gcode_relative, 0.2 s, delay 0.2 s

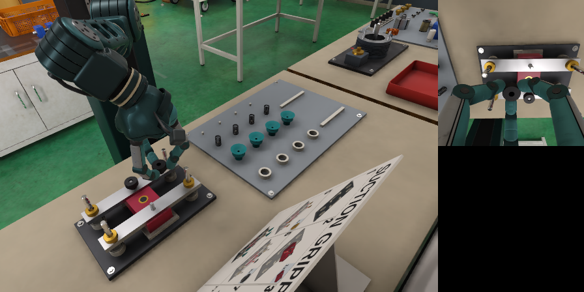R 439 -235 982, -1 0 -100, -59 -81 0, 22, tips 0 -19 152, 17 10 151, -17 10 151. Base. Camera 791 -424 1350, -53 53 -66, 74 67 -6

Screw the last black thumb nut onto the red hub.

G91 G1 X2.2 Y-10.5 Z-10.7 A0.0 B0.0 C0.0 S7.8
